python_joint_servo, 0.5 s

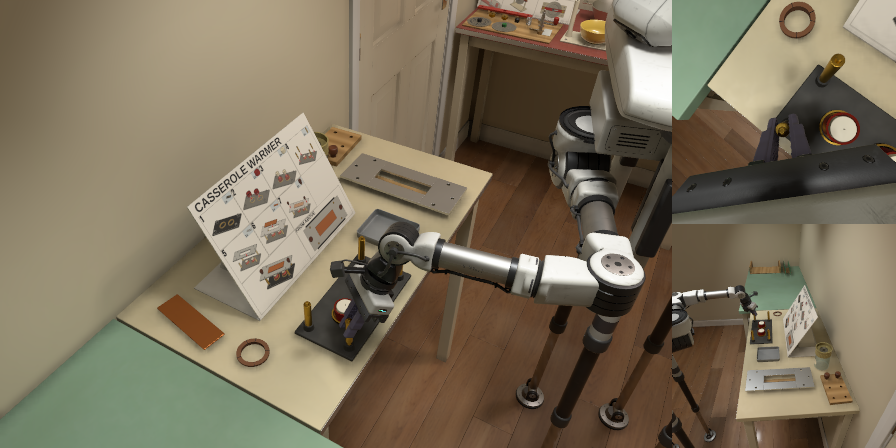R joints -100 92 89 107 106 71 -44, 655 405 77, 37 24 -90, 56 -83 0, 15. Torso joints 643. Base. Camera 479 1130 1011, 20 -72 -66, -97 -25 -1
arm.servo_j([-1.749, 1.600, 1.556, 1.874, 1.850, 1.233, -0.767])
arm.gripper.move(0.015)
torso.move(0.643)
base.move(0.000, 0.000, 0.000)

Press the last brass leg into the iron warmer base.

arm.servo_j([-1.747, 1.577, 1.585, 1.871, 1.881, 1.213, -0.772])
arm.gripper.move(0.000)
